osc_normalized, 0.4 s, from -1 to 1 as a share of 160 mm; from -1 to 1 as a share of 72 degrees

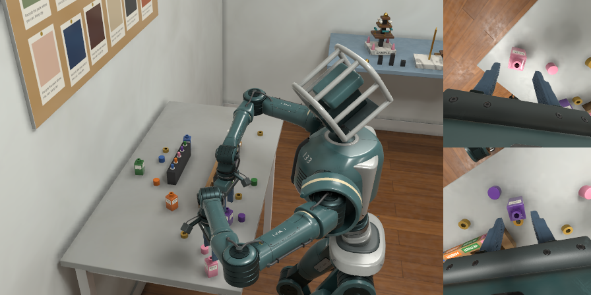R 387 -38 95, 0 0 -100, 23 97 0, 48. L 384 208 104, -1 0 -100, 57 -82 0, 59. Base. Camera 100 1306 1208, 19 -82 -54, -98 -22 0

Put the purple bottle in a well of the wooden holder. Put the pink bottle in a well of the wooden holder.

[0.001, -0.002, -0.004, 0.000, 0.000, 0.000, 0.13, 0.003, 0.002, -0.058, 0.000, 0.000, 0.000, 0.14, 0.000, 0.000, 0.000]
